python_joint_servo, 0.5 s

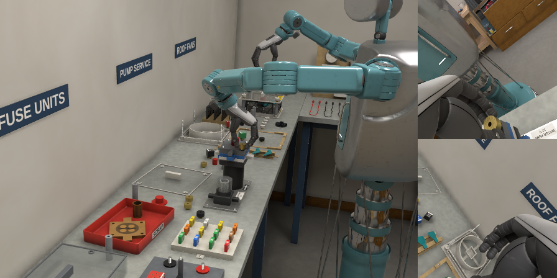R joints 79 73 -48 114 81 -82 24, 473 -339 345, 0 0 -100, 97 26 0, 36, tips 14 21 124, 24 72 125, 6 73 125. L joints 100 32 -107 76 126 -95 -127, 453 201 178, 5 -1 -100, 97 23 5, 17, tips 16 -31 124, 23 -63 125, 6 -63 125. Torso joints 331. Base. Camera 190 1695 699, 23 -92 -32, -97 -26 4
right.servo_j([1.382, 1.274, -0.836, 1.998, 1.409, -1.425, 0.411])
right.gripper.move(0.036)
right.move_thumb(0.014, 0.021, 0.124)
right.move_index(0.024, 0.072, 0.125)
right.move_middle(0.006, 0.073, 0.125)
left.servo_j([1.749, 0.552, -1.872, 1.319, 2.200, -1.666, -2.212])
left.gripper.move(0.017)
left.move_thumb(0.016, -0.031, 0.124)
left.move_index(0.023, -0.063, 0.125)
left.move_middle(0.006, -0.063, 0.125)
torso.move(0.331)
base.move(0.000, 0.000, 0.000)

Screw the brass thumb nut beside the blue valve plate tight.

right.servo_j([1.384, 1.274, -0.834, 1.996, 1.411, -1.426, 0.410])
right.move_thumb(0.015, 0.021, 0.124)
right.move_index(0.024, 0.073, 0.125)
left.servo_j([1.770, 0.438, -1.908, 1.318, 2.063, -1.806, -2.542])
left.gripper.move(0.020)
left.move_thumb(0.017, -0.029, 0.124)
left.move_index(0.024, -0.065, 0.125)
left.move_middle(0.006, -0.065, 0.125)
